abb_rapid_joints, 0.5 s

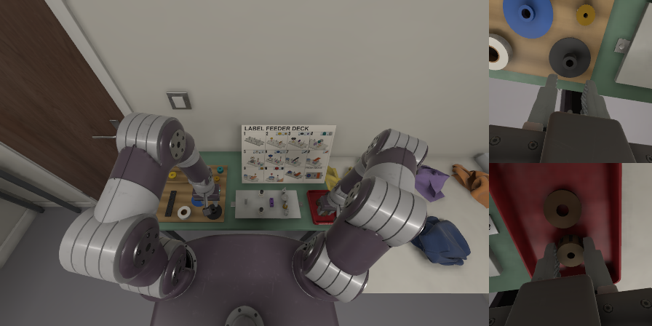R joints 35 32 50 93 2 5 -37, 310 -362 876, 0 0 -100, 1 -100 0, 32. L joints -11 5 57 106 0 11 11, 316 139 965, 0 0 -100, 0 -100 0, 32. Torso joints 821. Base. Head 0 55. Camera 14 -1 1686, 57 0 -82, 0 -100 0
T_ROB_R: MoveAbsJ [34.8,31.8,50.4,93.1,2.2,4.6,-37.4], vmax, fine, tool0;
T_ROB_R: g_MoveTo 31.6;
T_ROB_L: MoveAbsJ [-10.8,4.8,57.2,106.3,0.1,11.3,10.7], vmax, fine, tool0;
T_ROB_L: g_MoveTo 32.2;
Set_torso [821.3];
Set_base [0.0,0.0,0.0];
Set_head [0.0,55.0];

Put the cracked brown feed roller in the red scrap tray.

T_ROB_R: MoveAbsJ [34.4,31.7,50.5,93.1,-3.0,4.3,-32.4], vmax, fine, tool0;
T_ROB_R: g_MoveTo 46.6;
T_ROB_L: MoveAbsJ [-8.7,5.9,56.9,105.1,0.2,11.9,8.5], vmax, fine, tool0;
T_ROB_L: g_MoveTo 56.2;
Set_base [0.1,0.1,0.0];
Set_head [0.1,55.0];
